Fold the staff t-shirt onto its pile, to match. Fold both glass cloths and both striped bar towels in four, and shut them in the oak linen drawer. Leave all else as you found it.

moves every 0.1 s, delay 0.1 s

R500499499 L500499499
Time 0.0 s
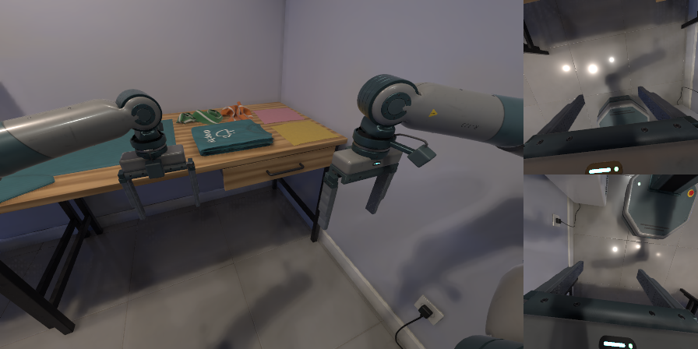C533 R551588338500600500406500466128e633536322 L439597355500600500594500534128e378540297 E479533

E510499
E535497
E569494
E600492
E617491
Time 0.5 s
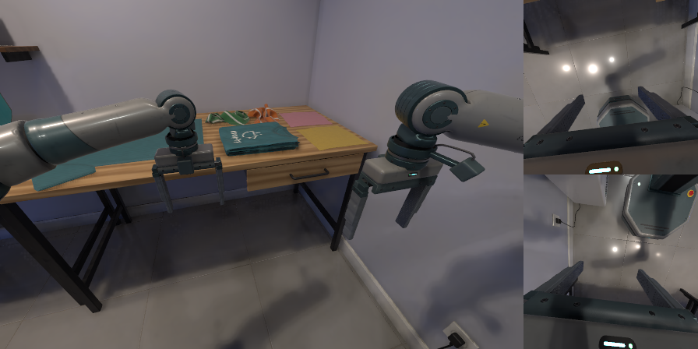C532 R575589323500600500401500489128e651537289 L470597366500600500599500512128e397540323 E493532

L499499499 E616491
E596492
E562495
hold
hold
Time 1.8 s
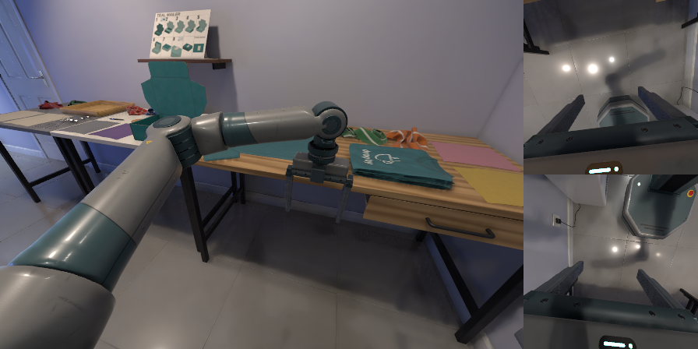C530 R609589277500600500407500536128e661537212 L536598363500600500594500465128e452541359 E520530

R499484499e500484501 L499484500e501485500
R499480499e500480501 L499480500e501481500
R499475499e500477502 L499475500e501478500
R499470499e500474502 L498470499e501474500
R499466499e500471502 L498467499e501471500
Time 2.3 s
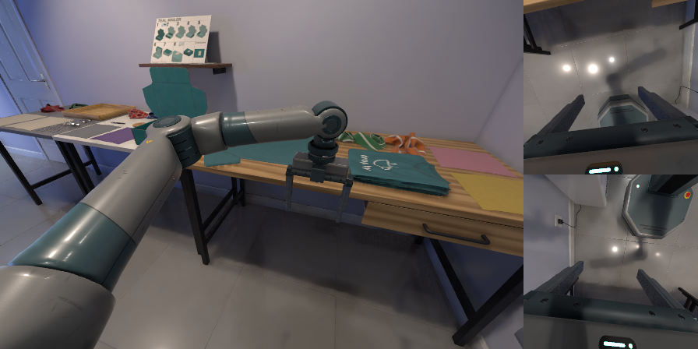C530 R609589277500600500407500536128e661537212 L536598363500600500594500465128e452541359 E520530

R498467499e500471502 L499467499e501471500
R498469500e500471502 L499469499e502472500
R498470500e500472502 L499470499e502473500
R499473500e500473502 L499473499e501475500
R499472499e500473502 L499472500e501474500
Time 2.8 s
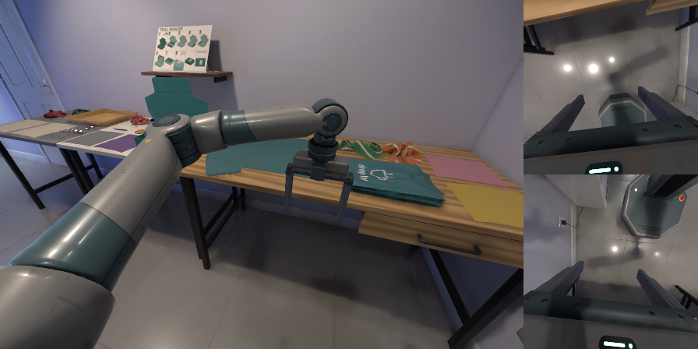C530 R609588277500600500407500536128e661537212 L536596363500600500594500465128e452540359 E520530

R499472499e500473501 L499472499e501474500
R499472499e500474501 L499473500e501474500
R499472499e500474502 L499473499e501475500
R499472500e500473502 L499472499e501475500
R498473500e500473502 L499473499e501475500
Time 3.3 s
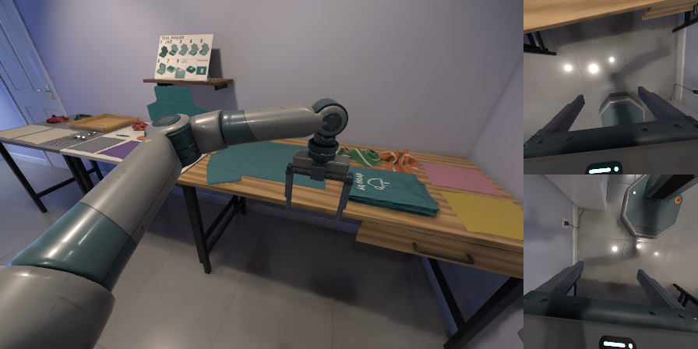C530 R609588277500600500407500536128e661537212 L536596363500600500594500465128e452540359 E520530

R498473500e500474502 L498473499e501475500
R498474499e500475502 L498474500e501476500
R499473499e500475502 L499473500e501475500
R499472499e500474501 L499473499e501475500
R499473499e500475501 L499474499e501476500
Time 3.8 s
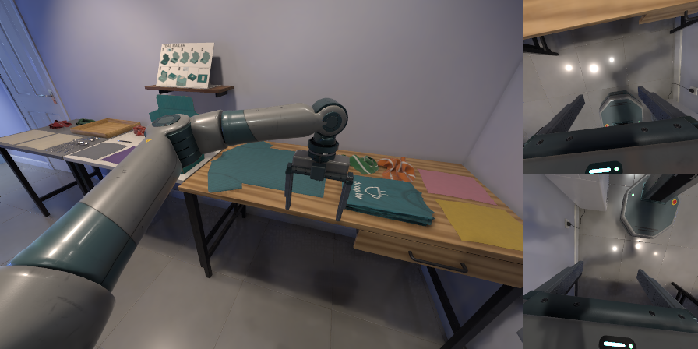C530 R609587277500600500407500536128e661537212 L536596363500600500594500465128e452540359 E520530

R499475499e500476502 L499476499e501477500
R498474499e500475502 L499474499e501476500
R498474500e500474502 L499474499e501476500
R498474500e500475502 L498474499e501476500
R499476499e500476502 L498476499e501477500
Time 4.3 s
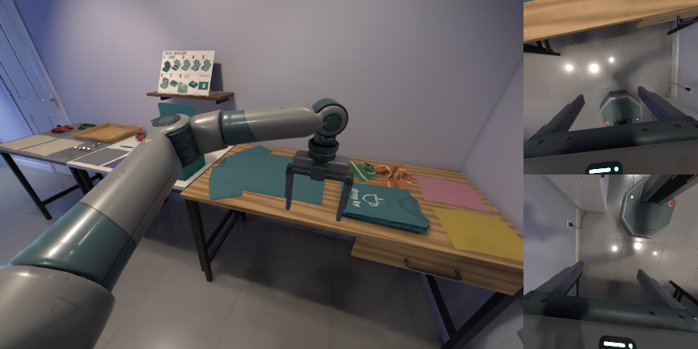C530 R609587277500600500407500536128e661537212 L536596363500600500594500465128e452540359 E520530

R499473499e500475502 L498473500e501476500
R499473499e500474502 L499473500e502475500
R498472499e500473502 L499472500e502474500
R498474499e500473502 L499474499e501475500
R498477499e500474501 L498477499e501477501
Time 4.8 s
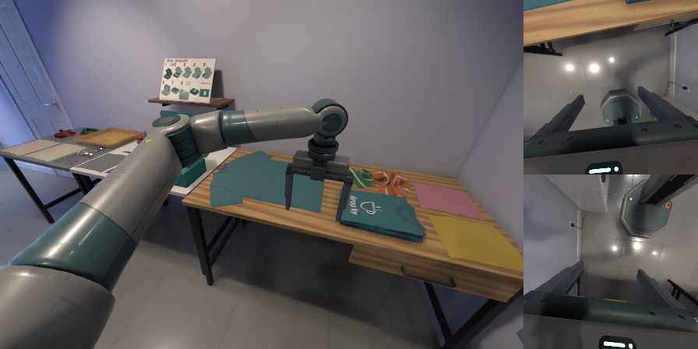C530 R609588277500600500407500535128e661537212 L536597363500600500594500465128e452540359 E520530

R499481500e500479501 L498482499e501481501
R499486500e500485501 L498487499e501487500
R499491499e500492502 L499492499e501493500
hold
hold
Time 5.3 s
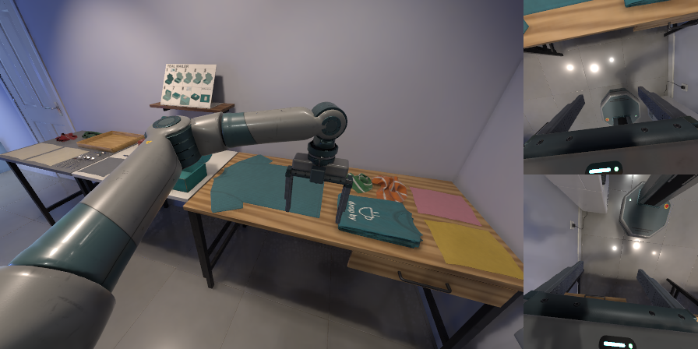C530 R609589277500600500407500536128e661538212 L536598363500600500594500465128e451541359 E520530

hold
hold
L498497500
R498494500e500496502 L498494500e501496500
R498487500e500488502 L498487499e501489500
R499478499e500480502 L499478499e502481500
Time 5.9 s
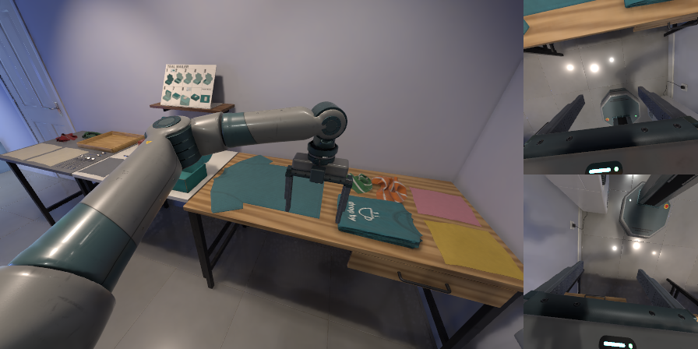C530 R609589277500600500407500536128e661537211 L536598363500600500594500465128e451541359 E520530

R499471499e500474502 L499470499e502475500
R498465499e500471502 L499465499e502471500
R498466499e499470503 L498467499e502471500
R498469499e500471502 L498470499e502472500
R498472499e500473502 L498472499e501474500
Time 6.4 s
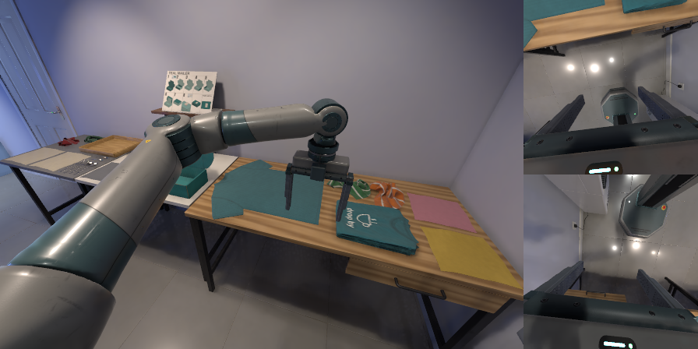C530 R609588277500600500407500536128e661537212 L536596363500600500594500465128e452540359 E520530

R498472500e500473502 L499472499e502474500
R498474500e500474502 L499474499e502475500
R499479499e500476501 L499479499e501478500
R499487499e501484501 L498487499e501487500
Le502496501
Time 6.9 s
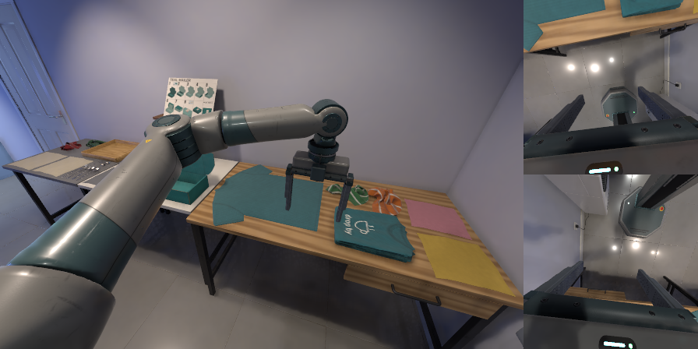C530 R609589277500600500407500536128e661537211 L536598363500600500594500465128e452541359 E520530

hold
L499499500
hold
hold
hold
B503502500
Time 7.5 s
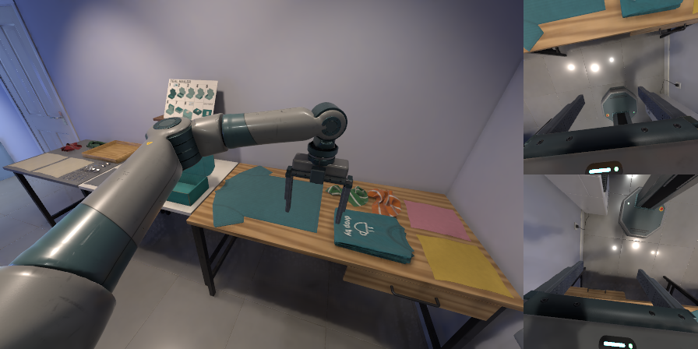C530 R609590277500600500407500536128e661538211 L536598363500600500594500465128e451542359 E520530

B508507500
B515514500
B522520500
B529525500
B534530500
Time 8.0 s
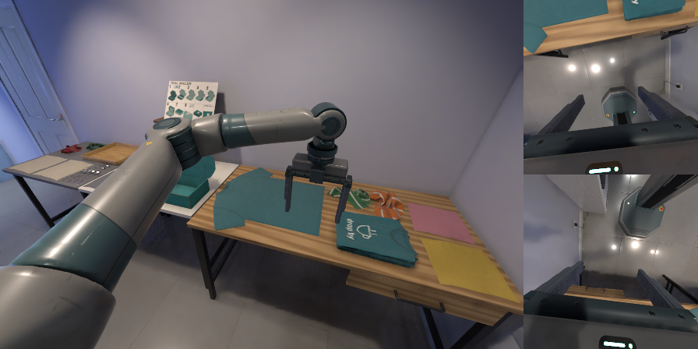C529 R609590278500600500407500536128e659537216 L536598364500600500594500465128e450542363 E520530

B539534500
B543538500
B547541500
B550544500
B552546500
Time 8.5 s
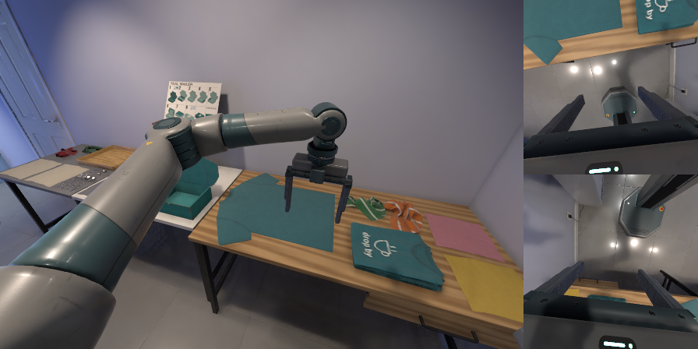C530 R609590277500600500407500536128e659538216 L536598363500600500594500465128e450542363 E520530

B553546500
B552546500
B551545500
B549543499
B547541500
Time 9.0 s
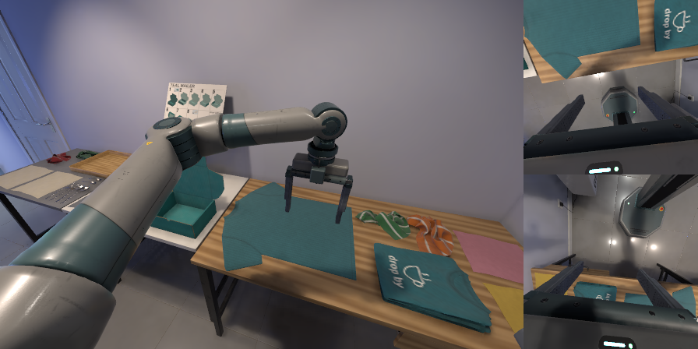C530 R609590276500600500407500536128e660538214 L536598363500600500594500465128e451542362 E520530

B543538500
B538534500
B533529500
B527524500
B521518500
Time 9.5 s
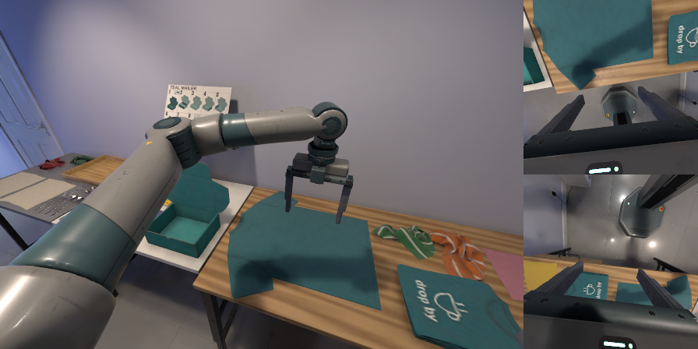C530 R609589276500600500407500536128e661537211 L536598362500600500594500465128e451542359 E520530

B514512500
B507506500
hold
hold
R499499498
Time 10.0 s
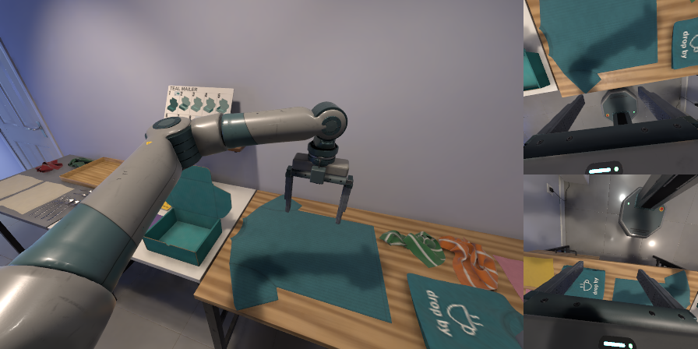C530 R609589276500600500407500536128e661538210 L536598362500600500594500465128e452542359 E520530

hold
hold
hold
hold
hold
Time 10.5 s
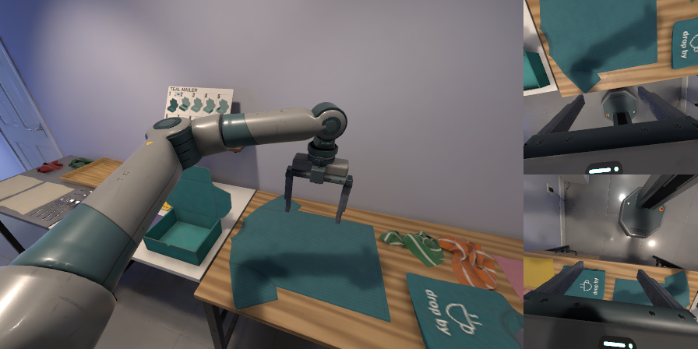C530 R609590277500600500407500536128e661537211 L536598363500600500594500465128e452542359 E520530

R499500499 L498499498
R498504502 L496504498
R498510507501500499492 L492510499501500499492
R497519514503500499500 L486518498503500499500
R496527520504500499494 L480525497504500499495
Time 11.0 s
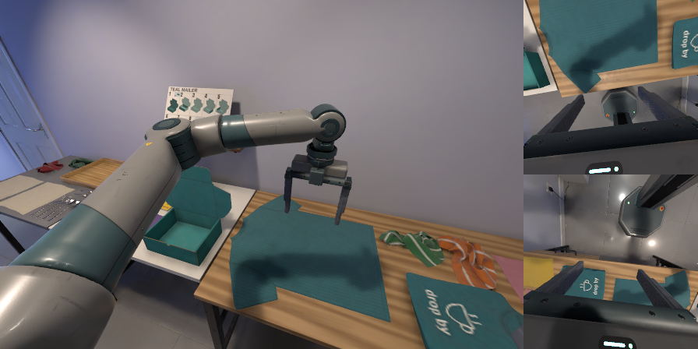C530 R609592278500600500407500536120e661538213 L535601363500600501594500465120e449544360 E520530

R496533524505499498500 L477531494505500498500
R496537526506499498494 L475534494505499498493
R496539528506500498500e500511520 L474535494505499498500
R496540528506500498494e499511522 L474536494505499498494
R497539529506500498500e500512521 L474536494505500498500
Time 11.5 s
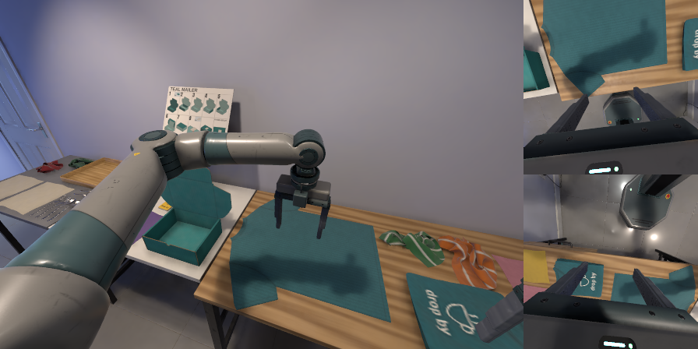C530 R608608290503600507406500535101e661543221 L525615361503600509594500465101e437552360 E520530

R497540528506499498494e499514522 L474536494505500498494
R497540528507499498500 L475536494505500498500
R497540528507500498493 L474536494505500498494
R497539528506500498500 L474536493505500498500
R497539529506500498494 L474535494505500498493e475520494
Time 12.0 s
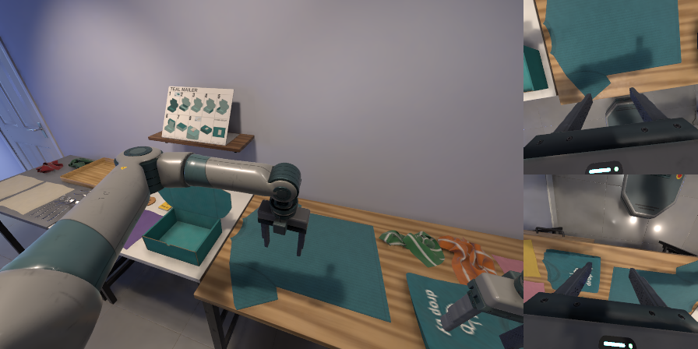C530 R608626302506599516406500535089e661550231 L514632359506598517594500466089e425562359 E520530

R497539529506499498500 L475536494505499498500e475519494
R497540529507500498494e494520525 L475536494505499498494
R497540528507500498500e494519525 L475536494506500498500
R497539528506500498493 L474535494506500498494
R497540528506499498500 L474536494505500498500
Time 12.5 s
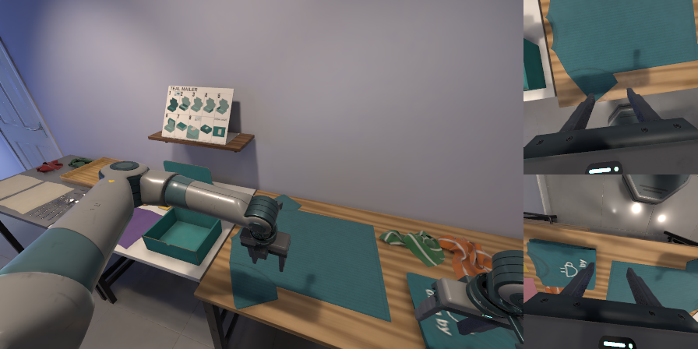C530 R607644315508597524406500534069e659558242 L503648357509596525594500466070e414571355 E520530

R498539528506499498494 L474536494505499498493
R498539528507500498500 L475536494505500498500
R498539529507500498494 L475536493506500498494
R498540529506500497500 L475536494506500498500
R498539529506500497495 L475536494506499498495
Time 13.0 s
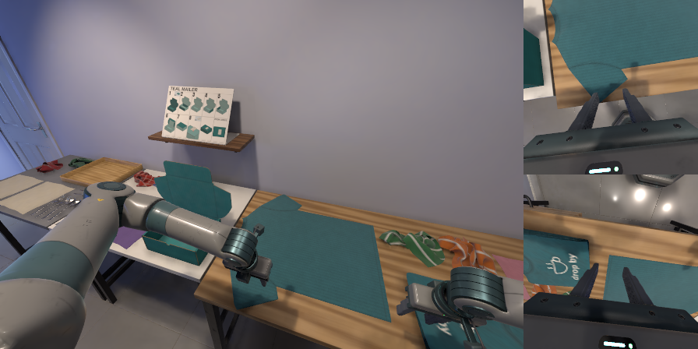C530 R606662328511594532406500533058e654570251 L492664355512594533594500467057e403582349 E520530

R498537527506500498500 L476534494505499498500e481519485
R498534524506500498497 L478531495505500499500
R499527519505500499500 L483524495504500499500
R499519514504500499500 L487518496503500499500
R500510508
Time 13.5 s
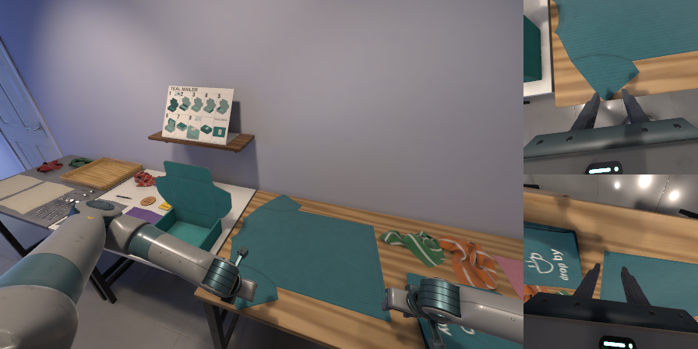C530 R606678339514591539406500533050e650580258 L483678353513591539594500467052e395590343 E520530

L497503498501500500497
L500500499500500500500
hold
L500499499
hold
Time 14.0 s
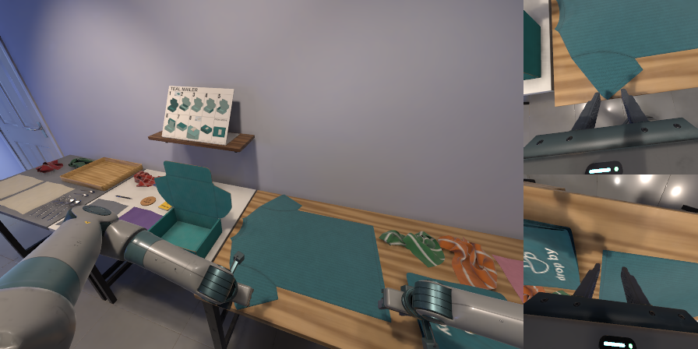C530 R606680341514591540406500533050e649581259 L482680353514591540594500467049e394590343 E520530

hold
hold
hold
R500498498
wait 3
E498502
E481518
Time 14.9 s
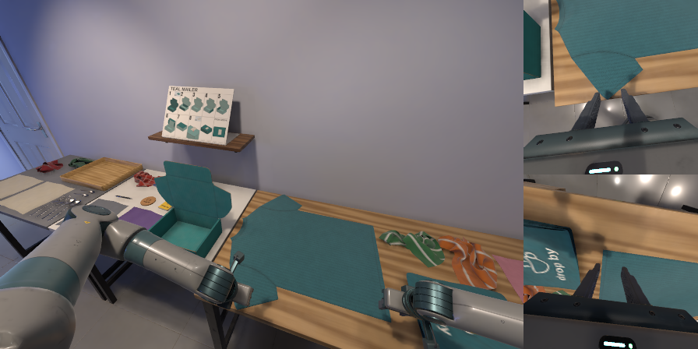C530 R606679341514590540406500533050e649581259 L482680353514591540594500467049e394590343 E520530

E454544
E427569
E417580
E429568
hold
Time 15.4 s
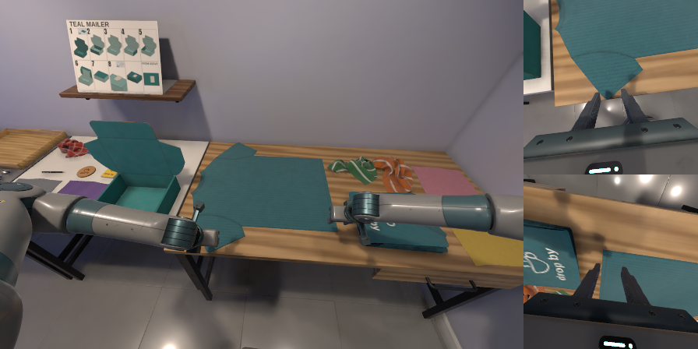C548 R564673372500590543400500501050e632575309 L443673344500591542600500499049e363584306 E501548

hold
hold
hold
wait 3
R499502500 L500502500
R499507502 L499507502
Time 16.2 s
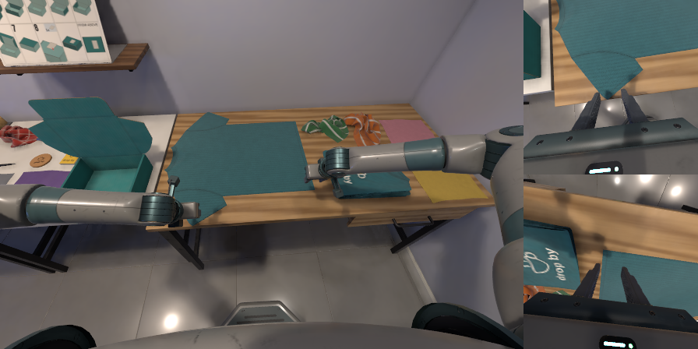C552 R554672377497590542400500494050e626574319 L435672340497591542600500507049e358583297 E497552

R498515505 L499515506
R498521507500500500497 L498521508500500500497
R497526509e486512507 L498526510
R497528510 L498528512
R497528510 L498528512e509510505
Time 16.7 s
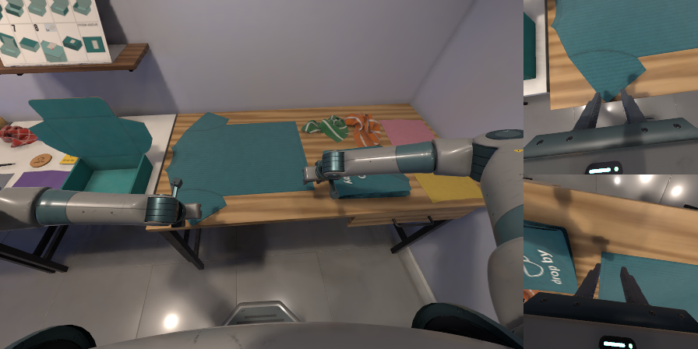C552 R553680381497591542400500494047e621579321 L434681344497591542600500507046e360587297 E497552

R498526509 L498526510e509510505
R498520506500499500500 L498520508e508508504
R499513504 L499514505e505507502
R499507502 L499507503e504503502
hold
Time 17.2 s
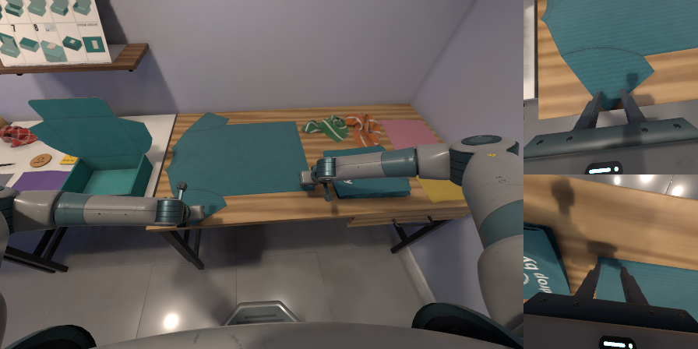C552 R552690384497591542400500493047e617583322 L434691348497591542600500507046e363591298 E497552

hold
hold
R500500499 L501501499
R500502499 L501502499
R500504499 L500504499
R500504499 L500504499
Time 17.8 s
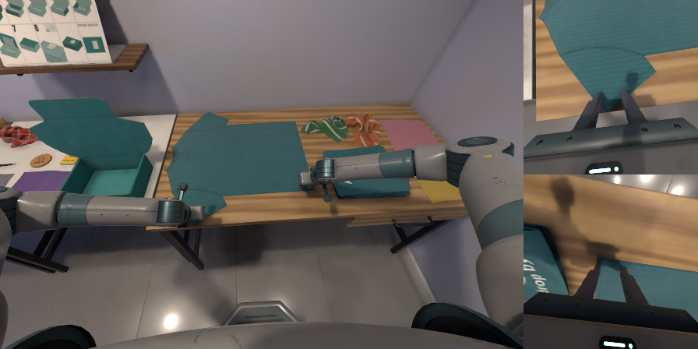C552 R552692384497591542400500493047e617584322 L434692348497591542600500507046e363591298 E497552

R500504499 L500504499
R500504499 L501504499500500500497
R500502499500500500497 L500503499500500500509
R500501499500500500509 L500502499
hold
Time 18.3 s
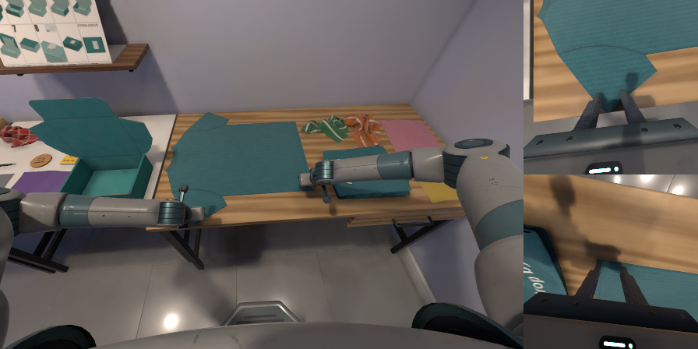C552 R551693385497591542400500493045e616585322 L434693349498591542600500507045e364592299 E497552

hold
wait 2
R499501499500500500494 L500502499500500500494
R498501499500500500490 L500502499500500500490
R497501499
R497501498500500500493 L499502498500500501493
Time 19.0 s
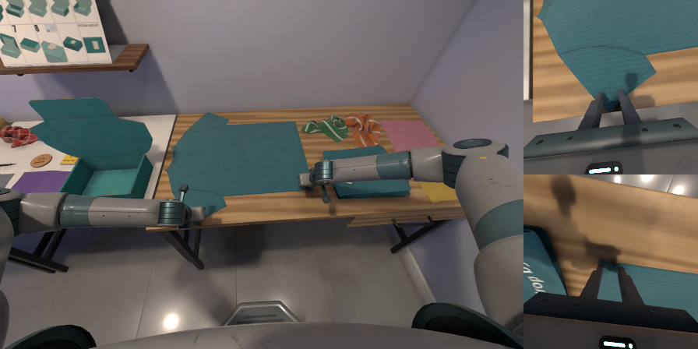C552 R551693385497591542400500493036e615585323 L434693349498591542600499506035e364592299 E497552

R496501498
R496501498500500500494 L499502498500500500494
R496501498
R496501498500500500494 L499502498500500500495
R496501498
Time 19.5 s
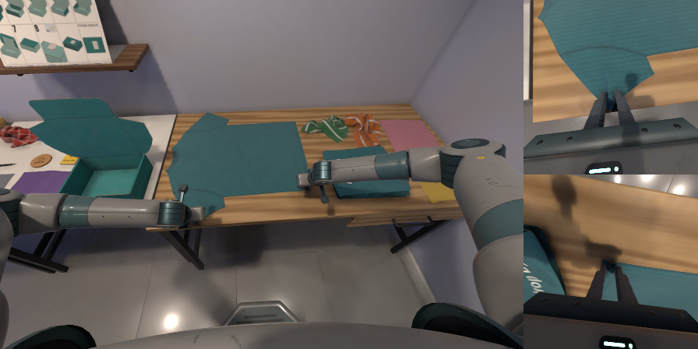C552 R550693385498590543400501493017e615586323 L434693349498590543600499506018e363592298 E497552

R496501498500500501495 L499502498499499501494
R496501499
R496501499500500500496 L499502498499500500496
R496501499 L499502498500500500500
R496501498500500500495 L499502498500500500495
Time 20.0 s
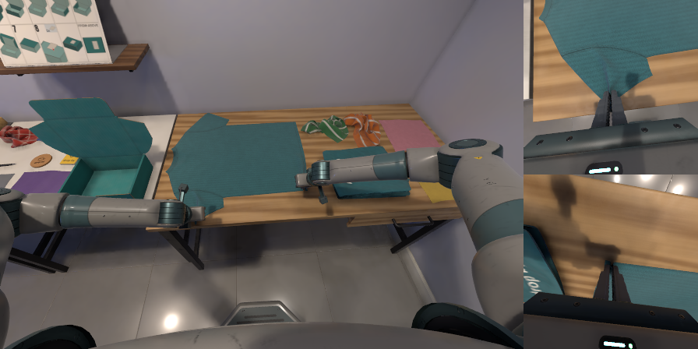C552 R548693384497590543400500493007e614586323 L434693349498590543600499507006e363592298 E497552

R496501498
R496501498
hold
hold
hold
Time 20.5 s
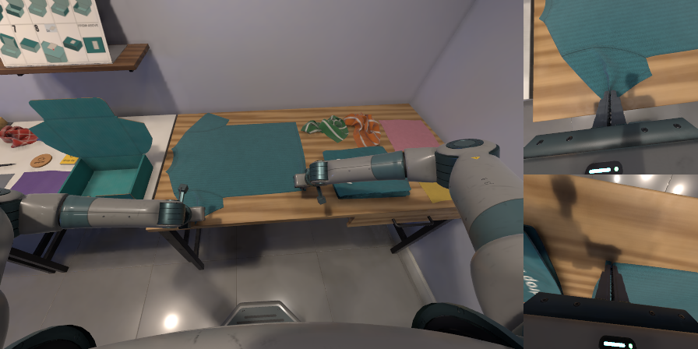C552 R547693384497590543400500493003e613587324 L434693349498590543600499507003e364593298 E497552

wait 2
R500499498 L499500498
R500497498 L499498498
R500493497 L500494497
R500489497 L500490496
R500487496 L500487496
R500487497 L500487496
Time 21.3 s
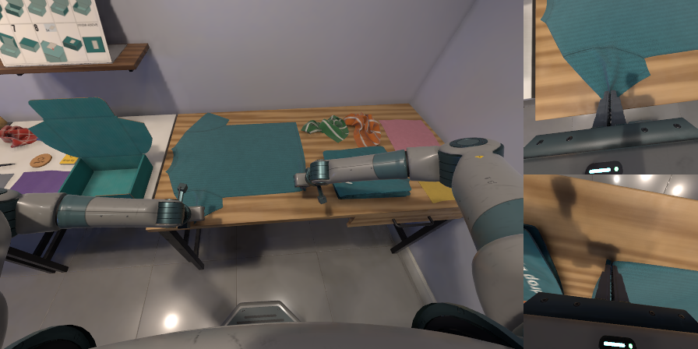C552 R547691383497590543400500493003e615585323 L434691347497591542600500507003e363591298 E497552

R500489497 L500489497
R500491498 L500492498
hold
hold
hold
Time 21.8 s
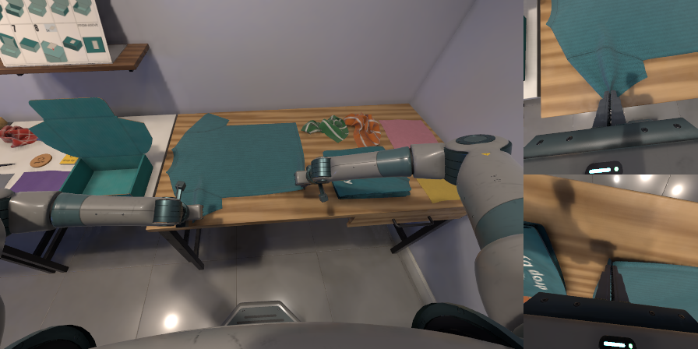C552 R547687383497590543400500493003e616583323 L434688347497591542600500507003e362590297 E497552

R501499496 L501499496
R501499492 L501499492e501499502
R501500487 L501499486
R502500482 L501499482
R502499479 L502500478
R502499476 L503499476
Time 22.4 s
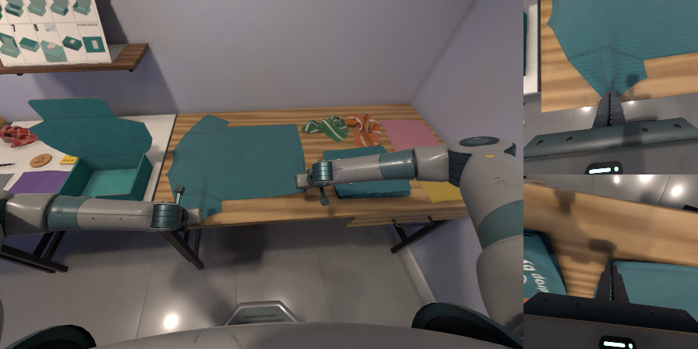C552 R547687377497590543400500493003e618584321 L434688341497591542600500507003e361590296 E497552

R502499476 L502499476
R502500475 L502499476
R503500475 L502500476e499504495
R502499475 L502500475
R502499476 L502500475
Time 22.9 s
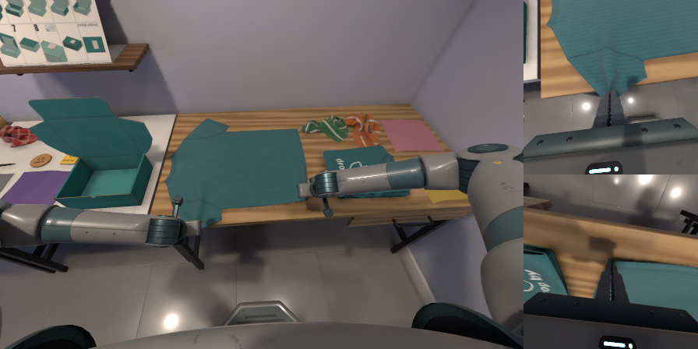C552 R548688367497590543400500493003e622586318 L435688331497590542600500507003e359593293 E497552

R502499476 L502500475
R502500475 L503499475
R502499475 L502499475
R502499475 L502499475e501506495
R502499476 L502500475
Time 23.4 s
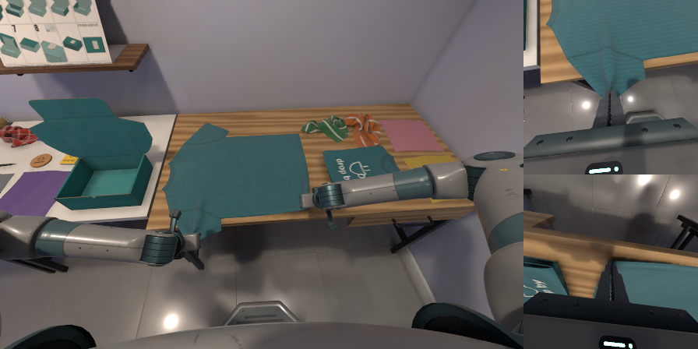C552 R549687356497590543400500493003e625588314 L435688321497591542600500507003e358596289 E497552

R502500475e504503495 L503499475
R502500475 L502499476
R502499477 L502499477
R502500478 L501500478
R502499483 L501500482
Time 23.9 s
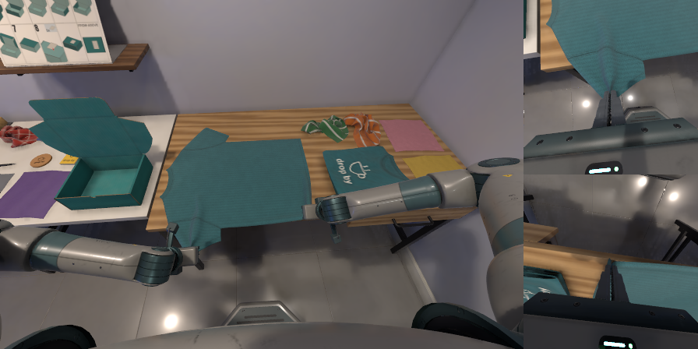C552 R549687346497590543400500493003e627589311 L436688310497591542600500507003e358599285 E497552

R501500487 L501500487
R501499493
hold
hold
hold
hold
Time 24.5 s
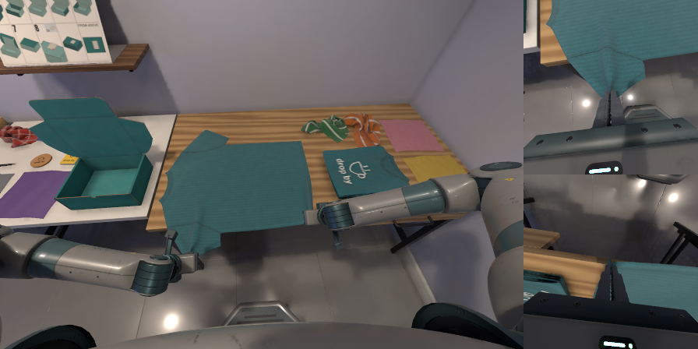C552 R550688343497590543400500493003e628590310 L436688308497591542600500507003e358601284 E497552

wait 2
R500498499499500500500 L500494500499500500500
R500496500498500500500 L500488501
R499494501497500500500 L500479505497500500500e497484510
R499492502496500500500 L499472509496500500500e496478514
R499490504495500500500 L499467513495500500500e495473516
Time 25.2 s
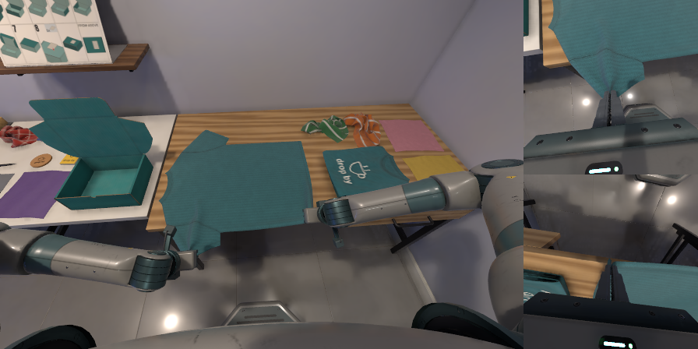C552 R550686344497592540400500493003e628588311 L436682309498592540600500507003e357596286 E497552

R500489506494500499500 L499465516494500500500e495471516
R500488507493500499500 L499466519493500500500e496470516
R500488508493500499500 L498467521493500499500e497466516
R499487509492500500500 L498469525492500499500e497466516
R499486512492500500500 L498470528492500499500e499466516
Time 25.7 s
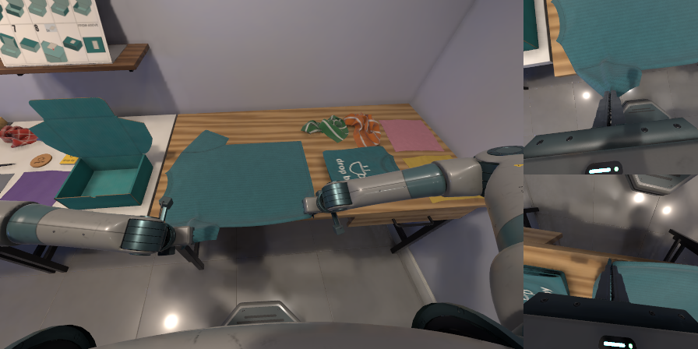C552 R549681347498595530400500493003e627581315 L436667318498595530600500507003e355583293 E497552

R499487513491500499500 L498473530491500499500
R498489514491500499500 L498476532491500499500
R499491515491500499500 L497479534491500500500
R499491516491500499500 L497481535491500499500
R499492516491500499500 L497483536491500499500
